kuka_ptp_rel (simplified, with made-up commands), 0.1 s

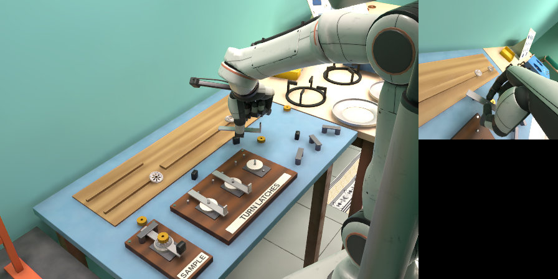R joints -10 -1 122 -57 49 67, 578 -3 70, 1 0 -100, 76 -65 1, 2, tips 24 49 155, 26 81 157, 9 64 89, -14 61 80, -31 60 72. Torso joints 359. Base. Camera -288 490 736, 75 -34 -57, -44 -90 -4

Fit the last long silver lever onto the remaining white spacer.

PTP_REL {A1 -1.82, A2 -1.16, A3 1.41, A4 -1.56, A5 3.95, A6 3.85}
GRIP(0.0)
